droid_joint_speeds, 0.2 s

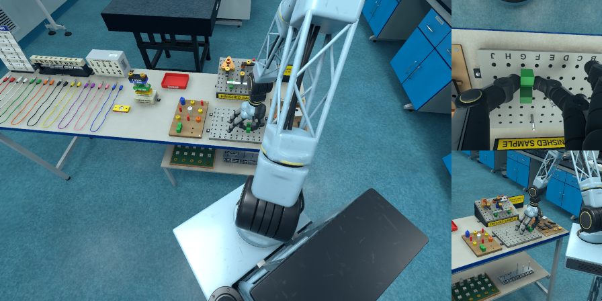R joints 51 32 16 130 -16 20 -73, 460 -282 85, 4 4 -100, 64 77 6, 14, tips 0 -20 175, 30 95 177, 0 17 177, -30 95 177. Torso joints 624. Camera -3 164 875, 44 -29 -85, -55 -83 0

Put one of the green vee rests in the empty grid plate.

[-0.05, 0.17, -0.11, -0.01, -0.08, -0.16, 0.02, 1.00, 0.000, 0.000, 0.000, 0.000, 0.000, 0.000, 0.000, 0.000, 0.000, 0.000, 0.000, 0.000, 0.001]
